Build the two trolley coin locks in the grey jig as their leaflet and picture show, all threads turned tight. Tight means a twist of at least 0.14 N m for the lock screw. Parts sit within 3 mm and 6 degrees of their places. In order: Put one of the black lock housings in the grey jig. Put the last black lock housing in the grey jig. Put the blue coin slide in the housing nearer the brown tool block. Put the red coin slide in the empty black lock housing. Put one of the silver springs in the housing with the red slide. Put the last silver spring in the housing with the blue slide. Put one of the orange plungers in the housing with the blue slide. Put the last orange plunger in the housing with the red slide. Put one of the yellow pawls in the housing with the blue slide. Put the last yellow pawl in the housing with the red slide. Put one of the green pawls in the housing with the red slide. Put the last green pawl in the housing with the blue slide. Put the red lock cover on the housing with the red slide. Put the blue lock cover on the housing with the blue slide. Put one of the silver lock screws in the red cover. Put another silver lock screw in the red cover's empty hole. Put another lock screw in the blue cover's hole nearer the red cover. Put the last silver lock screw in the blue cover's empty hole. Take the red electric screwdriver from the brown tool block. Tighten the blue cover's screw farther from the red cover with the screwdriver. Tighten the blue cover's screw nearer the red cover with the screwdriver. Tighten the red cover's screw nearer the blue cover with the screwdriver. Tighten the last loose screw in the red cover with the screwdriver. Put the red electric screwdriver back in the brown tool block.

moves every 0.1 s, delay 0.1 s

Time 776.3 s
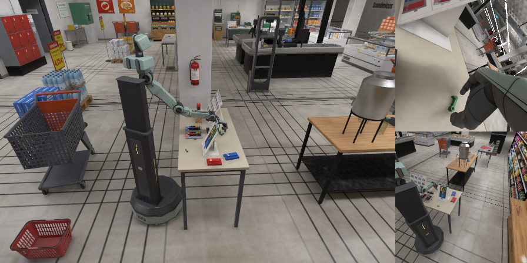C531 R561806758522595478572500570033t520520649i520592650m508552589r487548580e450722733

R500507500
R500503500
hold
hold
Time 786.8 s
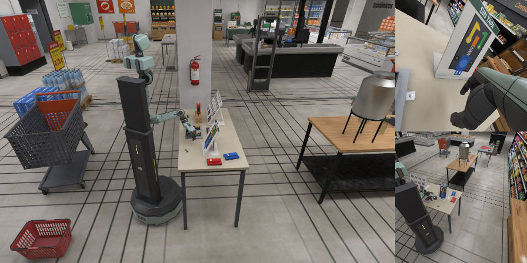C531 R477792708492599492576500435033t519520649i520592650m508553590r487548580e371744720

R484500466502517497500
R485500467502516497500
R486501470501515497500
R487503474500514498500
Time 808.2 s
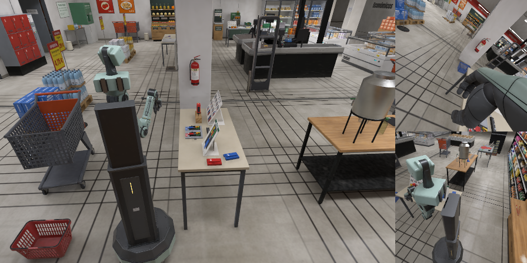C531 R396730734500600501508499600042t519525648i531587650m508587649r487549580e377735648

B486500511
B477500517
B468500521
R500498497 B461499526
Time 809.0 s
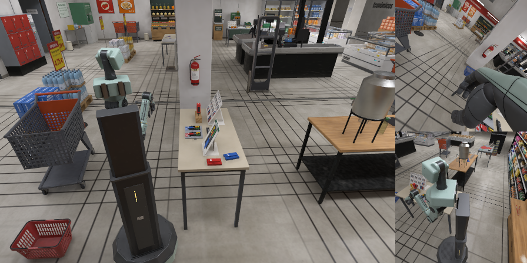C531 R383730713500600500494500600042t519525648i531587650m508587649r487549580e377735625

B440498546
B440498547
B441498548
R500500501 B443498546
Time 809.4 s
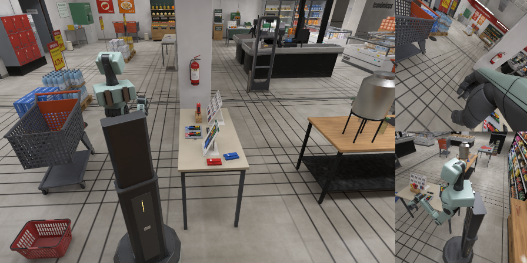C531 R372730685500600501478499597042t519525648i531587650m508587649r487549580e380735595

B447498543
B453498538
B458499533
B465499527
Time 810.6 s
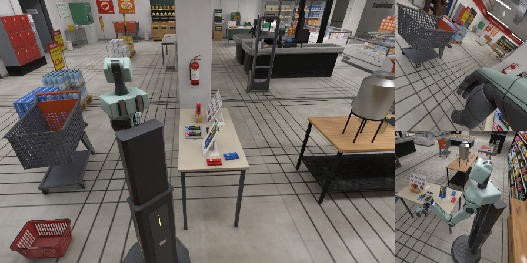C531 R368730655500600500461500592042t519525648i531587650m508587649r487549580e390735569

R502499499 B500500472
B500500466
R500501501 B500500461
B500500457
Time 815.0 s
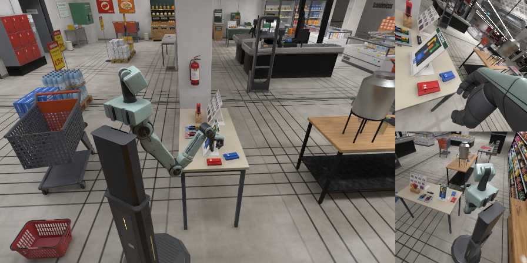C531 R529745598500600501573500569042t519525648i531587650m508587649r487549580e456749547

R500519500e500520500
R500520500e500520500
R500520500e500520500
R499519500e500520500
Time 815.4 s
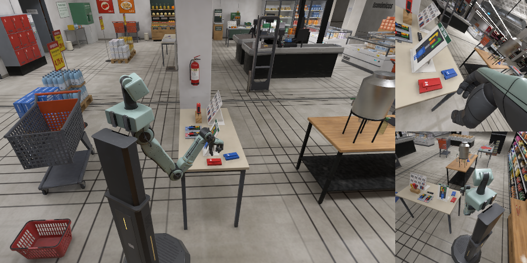C531 R529752598500600501573499569042t519525648i531587650m508587649r487549580e456755546

R499518500e501520500
R500520500e500520500
R500520500e500520500
R500520500e500520500
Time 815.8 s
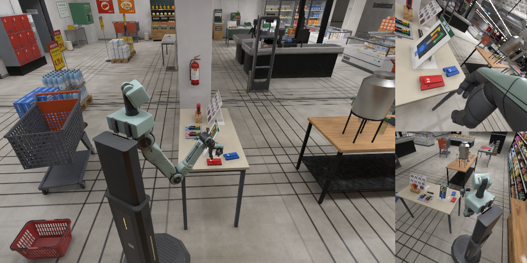C531 R529761598500600501573499569042t519525648i531587650m508587649r487549580e456764547

R500520500e500520500
R500519500e500520500
R500520500e500520500
R500520500e500520500
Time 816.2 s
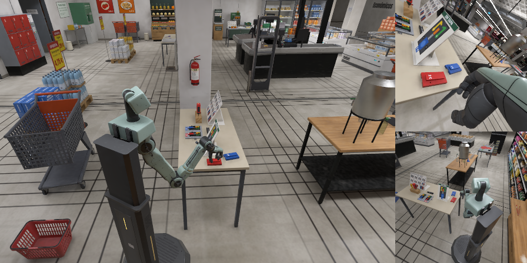C531 R529770598500600501573499569042t519525648i531587650m508587649r487549580e456773546

R500520500e500520500
R500519500e501520500
R500521500e500521500
R500520500e500521500
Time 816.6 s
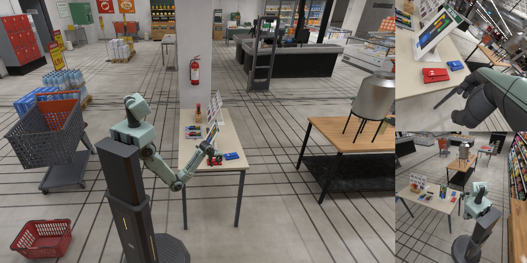C531 R529779598500600501573499569042t519525648i531587650m508587649r487549580e456782547

R500520500e500520500
R500519500e500520500
R499520500e500520500
R500520500e500520500
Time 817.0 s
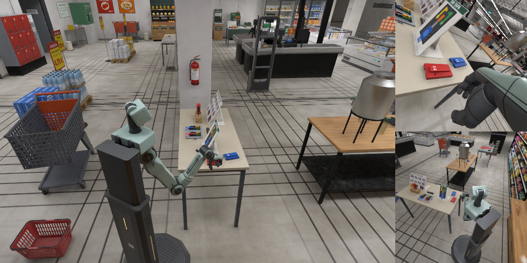C531 R529788598500600501573499569042t519525648i531587650m508587649r487549580e456791547

R500520500e500520500
R500519500e501520500
R500516500e503519501
R500512500e504516502
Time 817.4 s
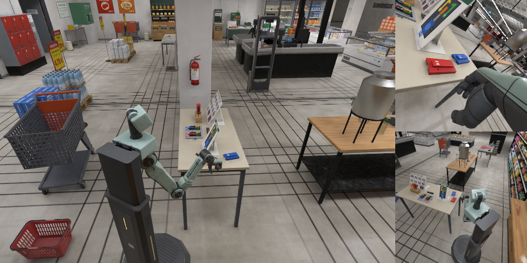C531 R529798598500600501573499569042t519525648i531587650m508587649r487549580e457802547

R500508500e502510501
Re500504500
hold
hold
hold
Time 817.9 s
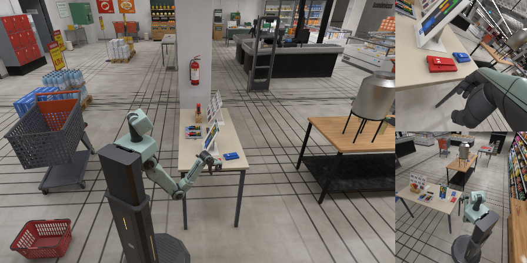C531 R529799598500600501573499569042t519525648i531587650m508587649r487549580e457805547

R500497502500498500500
R500492504500495500500
R501490509500492500500
R501491515500489500500
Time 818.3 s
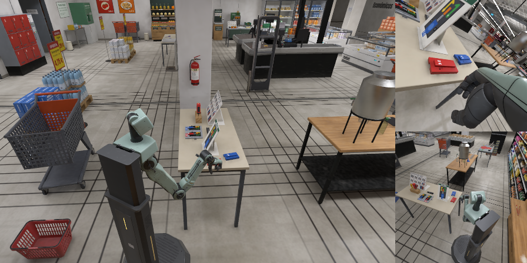C531 R529797600500600501568499574042t519525648i531587650m508587649r487549580e460803548

R502493522500487500500
R502496528500485500500
R502499531500483500500
R502500533500482500500
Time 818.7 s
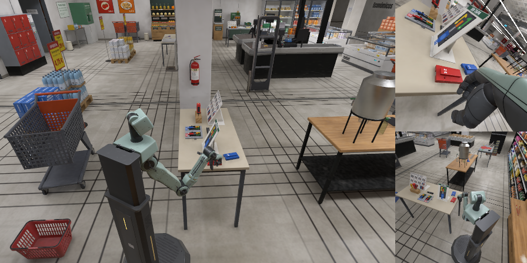C531 R529795609500600500552500585042t519525648i531587650m508587649r487549580e465800552

R502500534501482500500
R503500533501482500500
R503500531500483500500
R502500529501484500500
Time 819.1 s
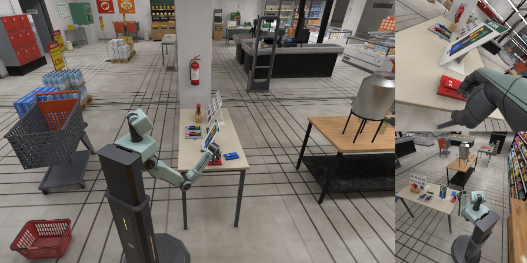C531 R531795624500600499526501596042t519525648i531587650m508587649r487549580e471794559

R501500527501486500500
R502500523501488500500
R502500520501489500500
R501500517501490500500
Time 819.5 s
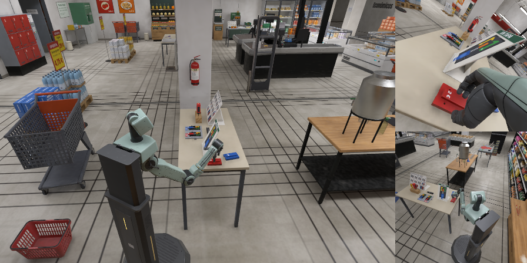C531 R531795635499600500505500600042t519525648i531587650m508587649r487549580e476787566

R501500514500493499500
R501501510500495499500
R500504506501497500500
R500506502
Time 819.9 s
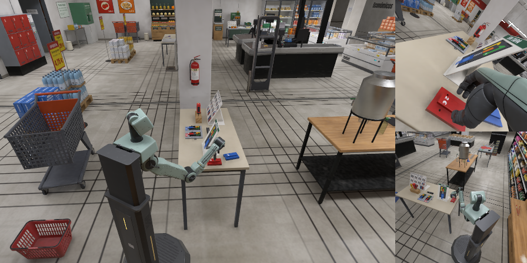C531 R532796641500600500494500600042t519525648i531587650m508587649r487549580e478783570

R500504500
hold
hold
hold
hold
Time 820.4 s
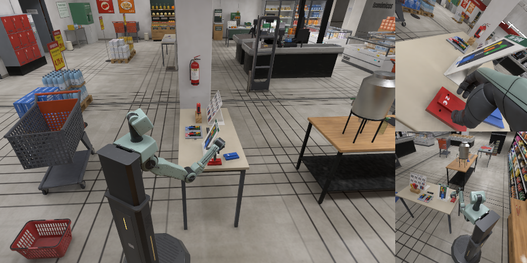C531 R532797641500600500494500600042t519525648i531587650m508587649r487549580e478783569

R500506500
R500512500
R500514500
R501513500
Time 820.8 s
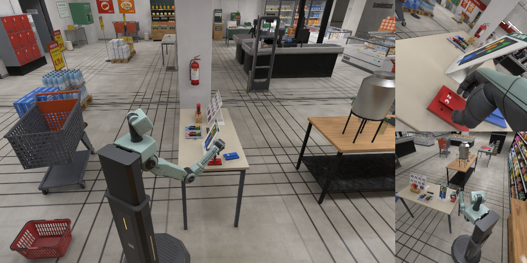C531 R532800641500600500494500600042t519525648i531587650m508587649r487549580e477784569

R500510500
R500506500
R500503500
hold
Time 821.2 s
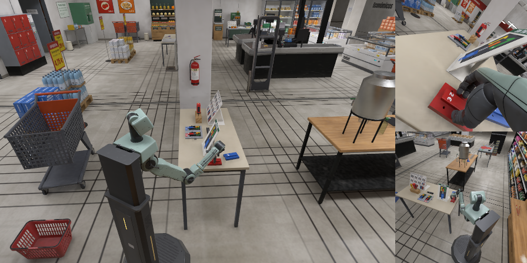C531 R532804641500600500494500600042t519525648i531587650m508587649r487549580e476786568

hold
Rt500503500i500497500m500497500
Rt500504500i500495500m500496500
Rm500496500
Rt500504500i500495500m500496500
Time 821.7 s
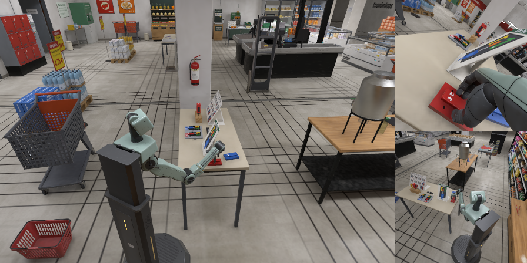C531 R532804641500600500495500600035t519529648i531582650m508583649r487549580e476786568

Rt500503500i500495500m500496500
Rt500504500i500495500m500496500
Rt500504500i500501500m500496500
Rt500499500i500501500m500499500
Rt500506499i499496499m500498499r500500499
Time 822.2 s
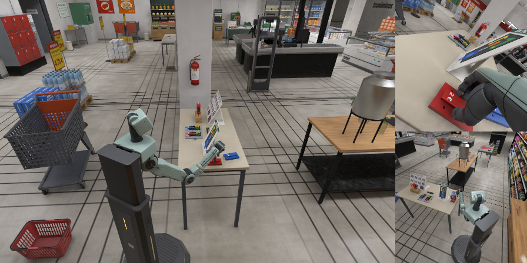C531 R532804641500600500494500600030t520530649i531580650m508579650r487548580e476786568

Rt501513497i499492498m500495498r500500496
Rt501518495i499490497m500493497
Ri499491498r500500496
Rt501517496i499490498m500492498r500500497
Rr500500497
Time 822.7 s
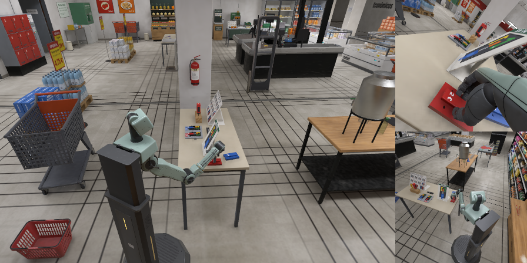C531 R532804641500600500495500600027t519532648i531578650m508579649r487549575e476786568

Rr500501497
Rm499493497r500501497
hold
Rt502517495r500501497
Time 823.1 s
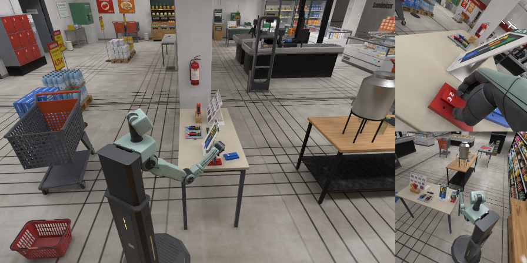C531 R532804641500600500495500600027t519532648i531578650m508578649r487550571e476786568

R500499500
R500498500
R500496500r500501498
R500492499
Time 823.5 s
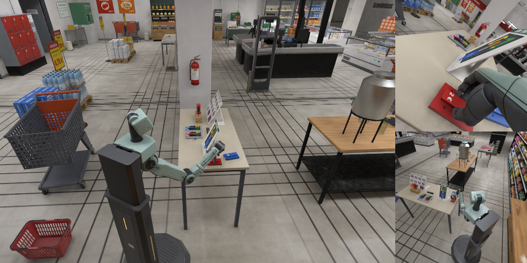C531 R532803641500600500494500600027t519532648i531578650m508578649r487550569e476786568

R501487498500502500500
R503482494500503500500
R506478487499504500500
R512478477500505500500
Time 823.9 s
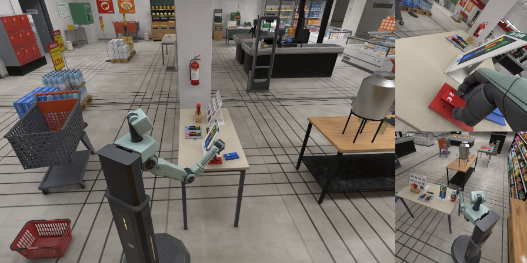C531 R532798640500600500497500600027t519532648i531578650m508578649r487551567e477785568

R517484467500506500500
R518491463500507500500
R518496464500506500500
R516499468499505500500
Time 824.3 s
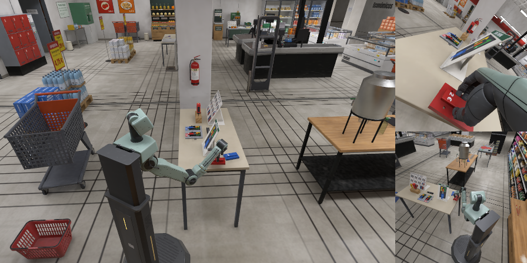C531 R540791625500600501507499600027t519532648i531578650m508578649r487551567e482785560

R514500473499505500500
R511500477499504500500
R509500481500503500500
R507500486500502500500
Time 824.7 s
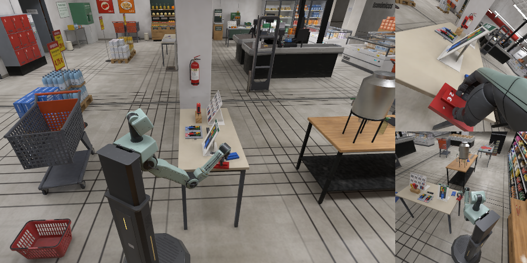C531 R546791613500600500514500599027t519532648i531578650m508578649r487551567e483785555

R505500490499502500500
R503500494
hold
hold
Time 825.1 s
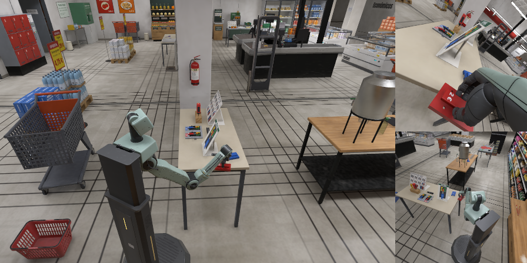C531 R548791609500600500516500599027t519532648i531578650m508578649r487551567e484785554

hold
B502500497
B509500487
B518500473
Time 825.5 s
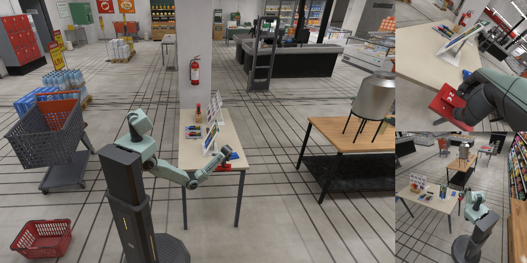C531 R549791609500600500517500599027t519532648i531578650m508578649r487551567e484785554

R502501501 B526499460
R502501500 B532499451
B535498447
B535498445
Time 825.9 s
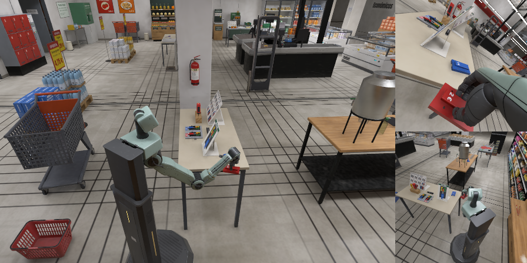C531 R567791600500600499529501596027t519532648i531578650m508578649r487551567e494785554

B533498449
B529499458
B522499469
R499499501 B513500481
